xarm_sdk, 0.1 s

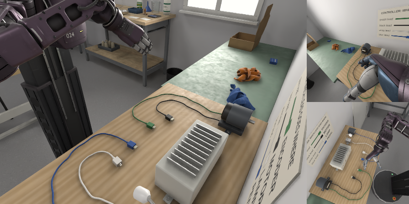R 407 -11 338, -25 73 -63, 95 7 -29, 81, tips 13 -10 103, 18 89 104, 3 90 105, -11 90 102, -24 88 86. Camera 704 -568 537, -30 74 -59, 92 40 3
arm.set_servo_cartesian([407.1, -11.3, 337.5, -155.5, -45.8, 76.2])
arm.set_gripper_position(850)
arm.move_thumb(12.5, -10.3, 103.3)
arm.move_index(17.8, 89.0, 104.3)
arm.move_middle(3.3, 89.6, 105.3)
arm.move_ring(-10.6, 89.9, 102.2)
arm.move_little(-23.6, 87.8, 85.8)

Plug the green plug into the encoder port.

arm.set_servo_cartesian([407.6, -11.6, 337.3, -155.5, -45.8, 76.2])
arm.move_middle(3.3, 88.6, 105.3)
